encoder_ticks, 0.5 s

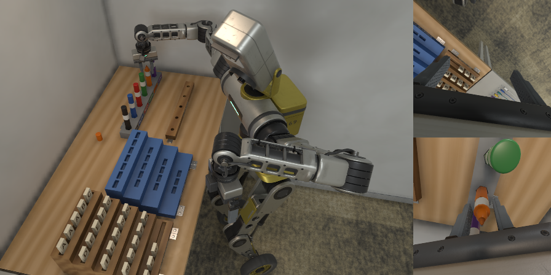R joints 118 99 -116 88 -94 92 -97, 310 -589 117, 0 0 -100, 100 -6 0, 37. L joints 12 126 15 113 134 -98 28, 290 342 361, 0 0 -100, 0 100 0, 110. Torso joints 433. Base. Camera 498 795 1159, -22 -63 -74, -94 33 0
3395,3171,732,3046,976,3099,950,37,2182,3477,2220,3338,3568,929,2365,110,433,0,0,2048

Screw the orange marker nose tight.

3445,3175,691,3046,966,3107,768,17,2182,3476,2220,3338,3568,929,2365,110,433,0,0,2048
